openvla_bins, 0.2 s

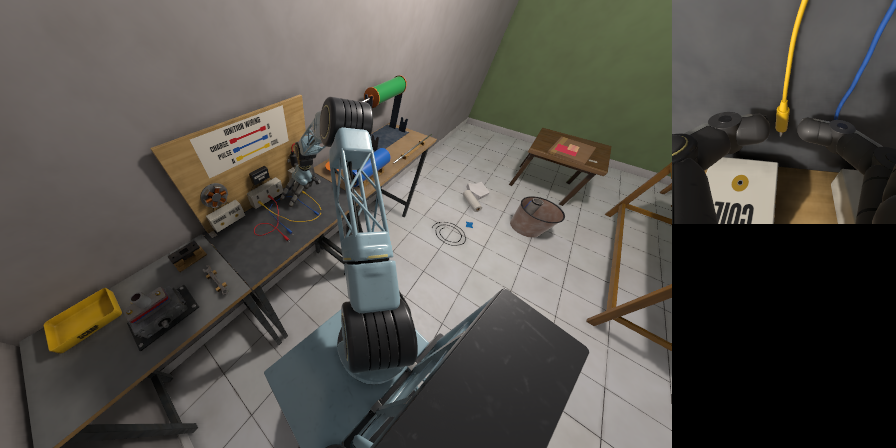R -181 -187 1239, -16 52 84, -62 60 -50, 24, tips 0 -24 158, 30 125 157, 0 22 160, -30 125 157. Base. Camera 830, 0 -66 -75

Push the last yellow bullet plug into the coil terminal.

128 136 137 128 129 129 39 128 128 128 128 128 128 128 128 128 128 128 128 128 128 128
